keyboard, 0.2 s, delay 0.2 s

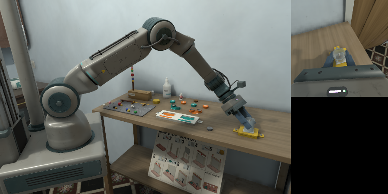R 404 387 706, 52 68 -52, -71 0 -70, 35. Base. Camera 432, -2 34 94, 100 5 0

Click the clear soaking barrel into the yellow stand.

> d1 f3 s1 x10
